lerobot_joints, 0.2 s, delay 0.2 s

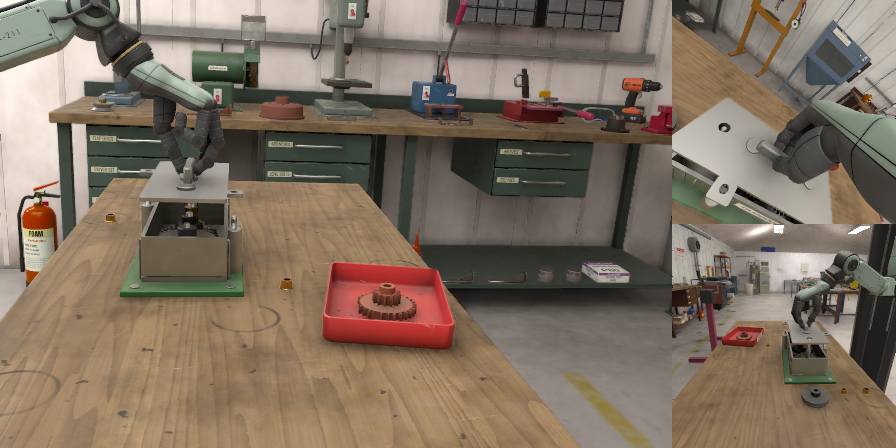R joints 46 -3 115 -18 -75 26, 378 -378 160, 1 -7 -100, 29 -95 7, 7, tips 20 43 148, 32 69 150, 9 69 150, -13 52 67. Torso joints 834. Base. Camera -639 -775 364, 95 15 -26, 17 -98 6
{"j1.pos": 46.0, "j2.pos": -3.1, "j3.pos": 114.8, "j4.pos": -18.4, "j5.pos": -75.0, "j6.pos": 25.7, "grip.pos": 6, "thumb_x.pos": 20.3, "thumb_y.pos": 42.9, "thumb_z.pos": 148.3, "index_x.pos": 31.5, "index_y.pos": 68.7, "index_z.pos": 150.1, "middle_x.pos": 9.2, "middle_y.pos": 69.1, "middle_z.pos": 150.1, "ring_x.pos": -13.4, "ring_y.pos": 52.2, "ring_z.pos": 67.0, "t1.pos": 834.0, "forward.pos": 0.0, "left.pos": 0.0, "turn_left.pos": 0.0}

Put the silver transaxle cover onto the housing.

{"j1.pos": 46.0, "j2.pos": -3.7, "j3.pos": 112.4, "j4.pos": -18.7, "j5.pos": -72.0, "j6.pos": 26.7, "grip.pos": 0, "thumb_x.pos": 25.3, "thumb_y.pos": 75.9, "thumb_z.pos": 134.3, "index_x.pos": 27.7, "index_y.pos": 51.5, "index_z.pos": 143.1, "middle_x.pos": 6.2, "middle_y.pos": 52.1, "middle_z.pos": 141.1, "ring_x.pos": -13.4, "ring_y.pos": 52.3, "ring_z.pos": 67.0, "t1.pos": 834.3, "forward.pos": 0.2, "left.pos": 0.0, "turn_left.pos": 0.0}
